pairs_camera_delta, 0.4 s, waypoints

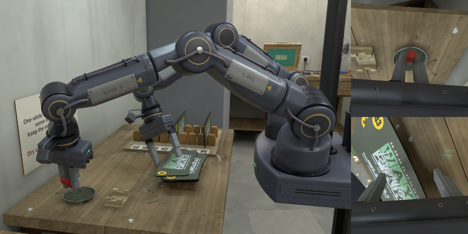R -25 124 1011, 34 93 -12, -71 34 61, 84. L -254 161 799, -4 86 50, -97 -14 18, 12. Base. Camera 415, -1 -97 -24

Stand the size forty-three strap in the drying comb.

R: position x=+4 y=-12 z=-1 rotation rx=-15.1 ry=+4.2 rz=-8.6 | L: position x=+0 y=-6 z=-1 rotation rx=-0.3 ry=+0.2 rz=+0.1 grip=-11 | base forward=+0 left=+0 turn_left=+0.0
